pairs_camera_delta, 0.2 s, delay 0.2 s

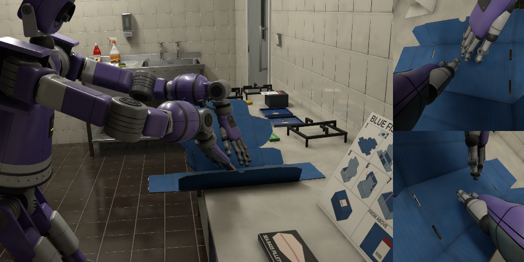R 41 163 1358, -22 96 15, 83 10 55, 29, tips 55 104 75, 26 143 97, 4 153 102, -17 145 98. L 88 75 1510, -28 80 53, -69 -55 47, 30, tips 56 -104 74, 27 -143 96, 4 -154 102, -18 -145 97. Base. Camera 1420, -4 -96 -28

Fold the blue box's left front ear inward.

R: position x=-5 y=+3 z=-1 rotation rx=-1.2 ry=-0.3 rz=+1.9 grip=-3 thumb thumb_x=+0 thumb_y=+0 thumb_z=+0 index index_x=+0 index_y=+0 index_z=+1 middle middle_x=-2 middle_y=-6 middle_z=+7 ring ring_x=+0 ring_y=+0 ring_z=+0 | L: position x=+3 y=+39 z=+11 rotation rx=+0.0 ry=+0.0 rz=-0.1 thumb thumb_x=+0 thumb_y=+0 thumb_z=+0 index index_x=+0 index_y=-1 index_z=+0 middle middle_x=+0 middle_y=+0 middle_z=+0 ring ring_x=+0 ring_y=+1 ring_z=+0
